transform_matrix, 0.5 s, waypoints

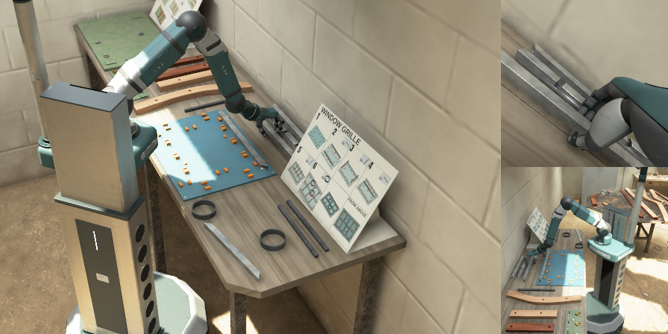R 514 -363 12, 19 -10 -98, 71 -67 21, 31, tips 15 24 125, 21 69 125, 4 70 125. Base. Camera -1492 -1048 1431, 75 29 -60, 36 -93 0
matrix: 0.680 0.710 0.186 0.514 0.732 -0.674 -0.103 -0.363 0.052 0.206 -0.977 0.012; gripper: 0.031; thumb: 0.015 0.024 0.125; index: 0.021 0.069 0.125; middle: 0.004 0.070 0.125
base: 0.000 0.000 0.000

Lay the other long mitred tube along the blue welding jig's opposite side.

matrix: 0.678 0.711 0.187 0.515 0.733 -0.672 -0.102 -0.363 0.053 0.206 -0.977 0.011; gripper: 0.021; thumb: 0.015 0.032 0.125; middle: 0.004 0.069 0.125
